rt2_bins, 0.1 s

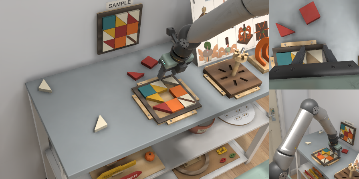R 583 81 38, 31 0 -95, -1 -100 -1, 52. Camera -87 681 823, 58 -40 -70, -50 -86 8

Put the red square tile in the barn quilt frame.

0 130 128 135 127 127 130 133
